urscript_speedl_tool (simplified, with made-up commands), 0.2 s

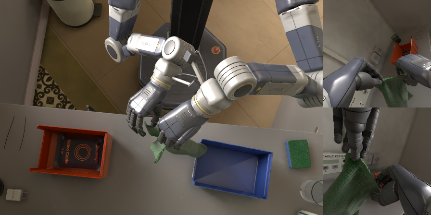R -44 868 101, -3 79 -61, -78 -40 -47, 19, tips 15 29 124, 21 64 125, 4 61 125, -12 61 122, -28 65 110. L 13 766 80, -16 96 -22, 81 26 52, 0, tips 13 -42 126, 22 -52 126, 4 -53 128, -12 -47 122, -28 -49 109. Camera 1067, 0 98 19, 100 0 0

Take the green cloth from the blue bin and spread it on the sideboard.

right: speedl(in_tool([0.000, 0.000, 0.000, 0.00, 0.00, 0.00]), a=5)
right: rq_move(226)
right: set_thumb([0.000, 0.012, 0.000])
right: set_index([0.000, -0.013, 0.000])
right: set_middle([0.000, -0.016, 0.000])
right: set_ring([0.000, -0.016, 0.000])
right: set_little([0.000, -0.021, 0.000])
left: speedl(in_tool([0.000, 0.000, 0.000, 0.00, 0.00, 0.00]), a=5)
left: rq_move(255)
left: set_thumb([0.000, 0.000, 0.000])
left: set_index([0.000, 0.000, 0.000])
left: set_middle([0.000, 0.000, 0.000])
left: set_ring([0.000, 0.000, 0.000])
left: set_little([0.000, 0.000, 0.000])
